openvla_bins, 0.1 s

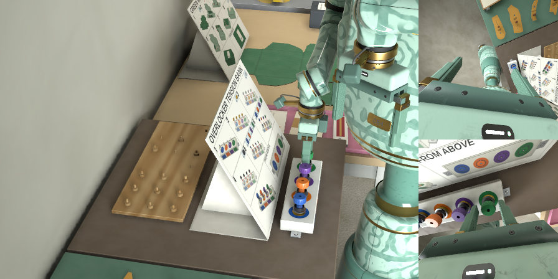R 258 36 1838, 0 85 53, 24 -52 82, 45. L 267 -25 1193, 1 85 53, -66 -39 64, 110. Base. Camera 1080, -1 -85 -53

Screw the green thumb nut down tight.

128 128 128 128 128 128 105 128 128 128 128 128 128 255 128 128 128
